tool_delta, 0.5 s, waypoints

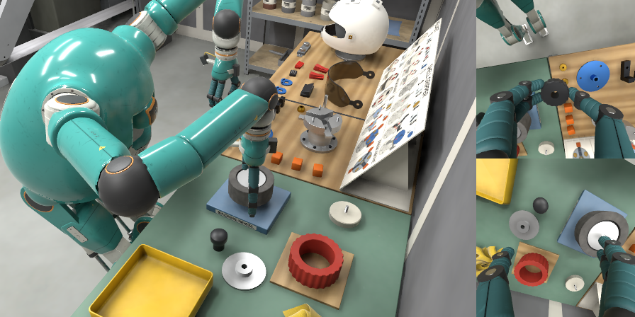R 57 627 677, 0 100 1, -1 -1 100, 126, tips 0 -75 145, 12 74 146, -12 74 147. L -11 623 1023, 0 100 1, 59 -1 81, 34, tips 0 26 145, 12 -25 146, -12 -25 146. Base. Camera 800, 3 63 78, 100 -4 0

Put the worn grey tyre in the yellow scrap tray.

R491610518500500500499t500500500i500501500m500500500 L500500500500500500486t500477491i500518494m500518494 B500500500
